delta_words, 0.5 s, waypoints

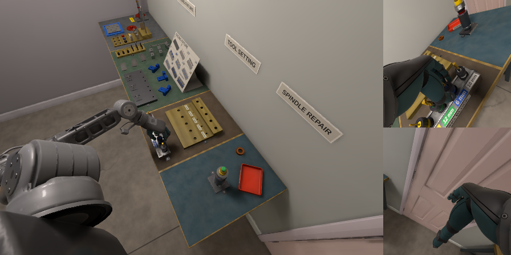R 345 298 -346, 0 100 0, 89 0 45, 96, tips 15 -12 123, 21 106 124, 4 106 125, -13 107 122. L -153 716 422, -1 100 0, -100 -1 -1, 28, tips 15 -25 124, 24 -68 126, 7 -68 125, -10 -41 58. Base. Head 63 56. Camera 782, 0 83 56, 100 0 0

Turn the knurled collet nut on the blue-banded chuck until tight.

R up 1 L right 1 up 1 away 1 ccw 63 close 3t500498500i500503500m500502500r500501507 B500500500
